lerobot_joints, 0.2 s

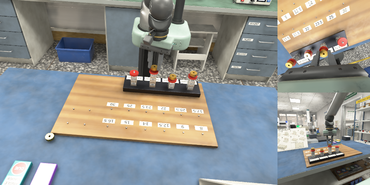R joints 14 24 19 113 -11 45 -151, 500 13 135, 0 0 -100, -32 -95 0, 25. Torso joints 505. Base. Camera 1186 -27 579, -76 -2 -65, -6 100 5
{"j1.pos": 13.9, "j2.pos": 24.0, "j3.pos": 18.7, "j4.pos": 112.9, "j5.pos": -10.6, "j6.pos": 44.7, "j7.pos": -150.8, "grip.pos": 23, "t1.pos": 505.0, "forward.pos": 0.0, "left.pos": 0.0, "turn_left.pos": 0.0}

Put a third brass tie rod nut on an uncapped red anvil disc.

{"j1.pos": 13.0, "j2.pos": 24.0, "j3.pos": 17.6, "j4.pos": 113.0, "j5.pos": -10.0, "j6.pos": 44.6, "j7.pos": -146.8, "grip.pos": 0, "t1.pos": 504.8, "forward.pos": 0.0, "left.pos": 0.0, "turn_left.pos": 0.0}
